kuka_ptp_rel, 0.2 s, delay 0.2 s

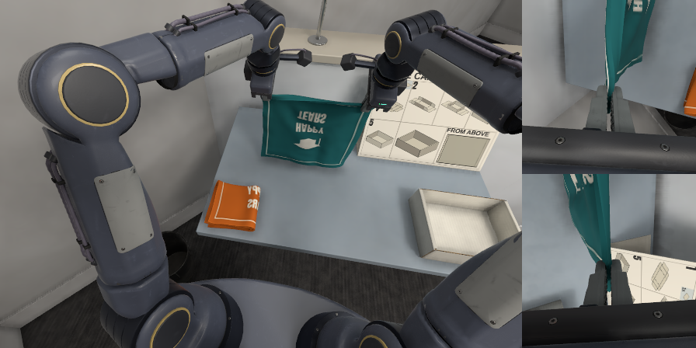R joints -4 29 18 75 -37 64 -63, 593 -161 291, 39 0 -92, 92 1 39, 4. L joints -19 32 6 73 -33 64 -58, 592 98 291, 39 0 -92, -92 -1 -39, 4. Torso joints 490. Base. Camera 45 13 694, 58 11 -81, 18 -98 0

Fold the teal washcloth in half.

R: PTP_REL {A1 1.66, A2 -2.25, A3 -0.02, A4 1.27, A5 0.71, A6 -0.48, A7 -1.86}
R: GRIP(0.0)
L: PTP_REL {A1 -2.27, A2 -0.07, A3 0.03, A4 0.16, A5 -0.81, A6 0.52, A7 2.34}
L: GRIP(0.0)
